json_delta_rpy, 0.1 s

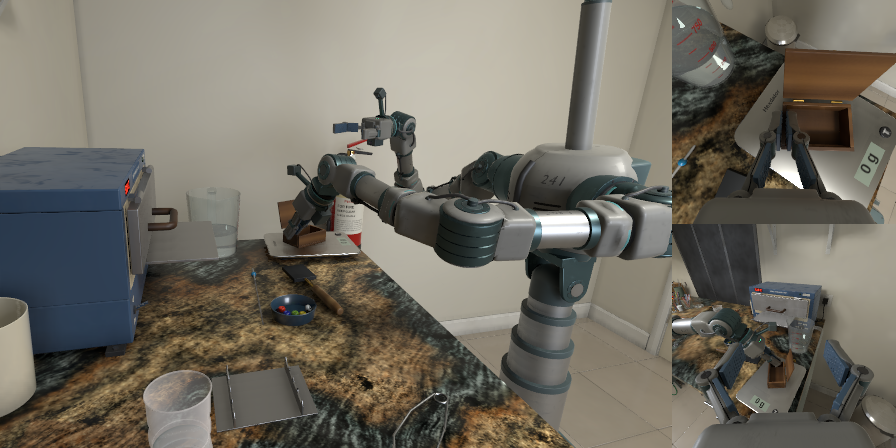R 447 -317 286, 88 48 -7, 48 -88 4, 96. L 604 -198 55, 33 -54 -77, -85 -52 0, 4. Base. Camera 761 778 376, -25 -92 -29, -97 24 6

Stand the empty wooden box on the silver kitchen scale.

{"left": {"position": {"x": 0.5, "y": -0.2, "z": -2.7}, "grip": 0.00}}
